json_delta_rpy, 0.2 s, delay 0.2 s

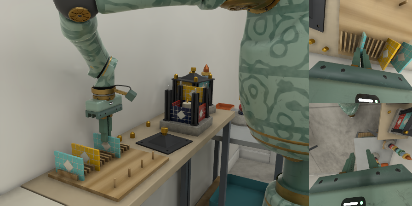R 361 -347 372, 1 0 -100, 78 62 1, 34. L 377 399 67, 0 -1 -100, -47 88 0, 5. Base. Camera -383 701 379, 82 -51 -25, -53 -85 0

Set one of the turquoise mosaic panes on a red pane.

{"left": {"position": {"x": 1.0, "y": -5.2, "z": 35.5}, "rotation": {"roll": 0.0, "pitch": -0.1, "yaw": 1.2}, "grip": 0.00}}
